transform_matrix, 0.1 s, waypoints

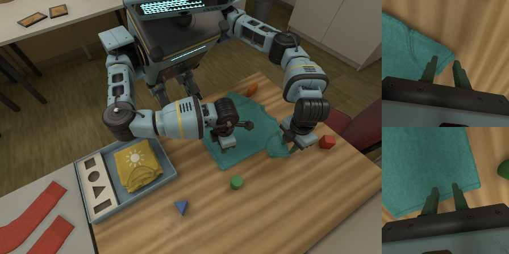R 555 -85 795, 2 1 -100, 96 -28 2, 29. L 692 122 800, 5 1 -100, 99 -13 5, 33. Base. Camera 813 -335 1456, -51 25 -83, 52 85 -6
right matrix: 0.278 0.960 0.023 0.555 0.960 -0.278 0.014 -0.085 0.020 0.019 -1.000 0.795; gripper: 0.029
left matrix: 0.126 0.991 0.049 0.692 0.992 -0.127 0.014 0.122 0.020 0.047 -0.999 0.800; gripper: 0.033
base: 0.000 0.000 0.000

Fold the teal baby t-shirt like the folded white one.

right matrix: 0.085 0.996 0.000 0.596 0.996 -0.085 0.002 -0.109 0.002 0.000 -1.000 0.791; gripper: 0.033
left matrix: 0.062 0.998 0.006 0.687 0.998 -0.062 0.013 0.120 0.013 0.005 -1.000 0.791
